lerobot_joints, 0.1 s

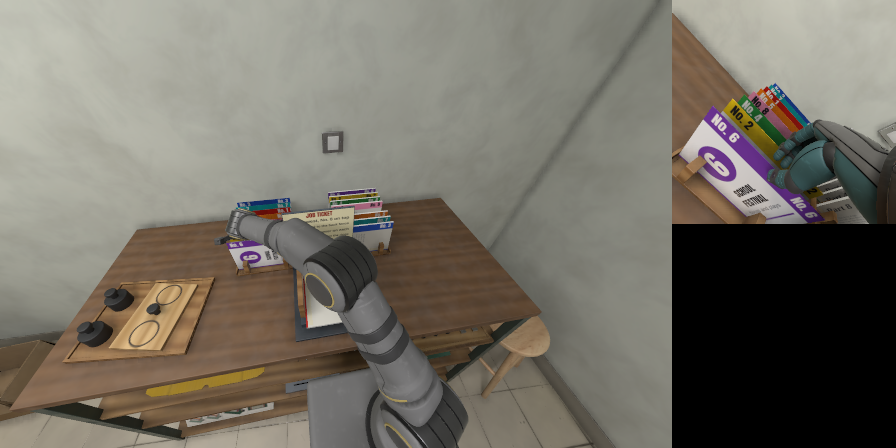R joints -33 38 7 74 -49 40 67, 578 309 166, 13 0 -99, 99 0 13, 12, tips 12 27 104, 18 52 105, 3 52 106. Torso joints 577. Base. Camera 22 146 696, 73 -13 -67, -17 -99 0
{"j1.pos": -32.8, "j2.pos": 38.1, "j3.pos": 6.7, "j4.pos": 74.0, "j5.pos": -48.9, "j6.pos": 40.2, "j7.pos": 67.5, "grip.pos": 15, "thumb_x.pos": 12.4, "thumb_y.pos": 27.1, "thumb_z.pos": 104.3, "index_x.pos": 18.2, "index_y.pos": 51.8, "index_z.pos": 105.0, "middle_x.pos": 3.3, "middle_y.pos": 51.6, "middle_z.pos": 105.5, "t1.pos": 576.9, "forward.pos": 0.0, "left.pos": 0.0, "turn_left.pos": 0.0}

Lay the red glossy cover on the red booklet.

{"j1.pos": -31.8, "j2.pos": 37.5, "j3.pos": 8.2, "j4.pos": 70.8, "j5.pos": -46.7, "j6.pos": 43.2, "j7.pos": 63.6, "grip.pos": 15, "thumb_x.pos": 12.4, "thumb_y.pos": 27.2, "thumb_z.pos": 104.3, "index_x.pos": 18.2, "index_y.pos": 52.7, "index_z.pos": 105.3, "middle_x.pos": 3.3, "middle_y.pos": 51.7, "middle_z.pos": 105.5, "t1.pos": 576.8, "forward.pos": 0.1, "left.pos": 0.1, "turn_left.pos": 0.0}
